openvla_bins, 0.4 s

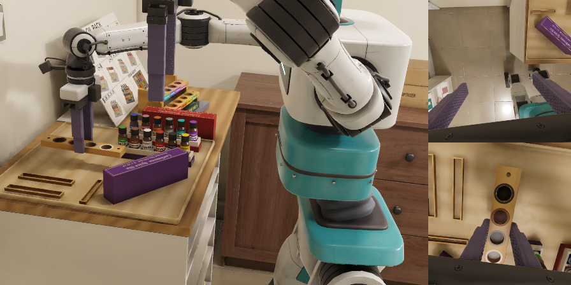R -328 4 1325, -6 91 41, 21 -39 90, 40. L -85 -104 863, -6 91 41, 4 -41 91, 128. Base. Camera 631, 6 -91 -41

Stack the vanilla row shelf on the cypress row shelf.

135 73 165 123 209 164 53 128 128 128 128 128 128 255 128 128 128
